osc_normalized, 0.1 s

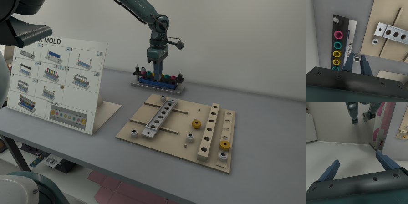R 317 -153 492, 0 0 -100, 0 100 0, 110. L 207 686 91, 0 0 -100, -33 -94 0, 21. Base. Camera 246 -42 425, -7 84 -54, 100 8 0

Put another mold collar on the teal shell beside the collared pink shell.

[0.000, 0.000, 0.000, 0.000, 0.000, 0.000, -1.00, -0.060, 0.099, 0.019, 0.000, 0.000, 0.000, 0.83, 0.000, 0.000, 0.000]
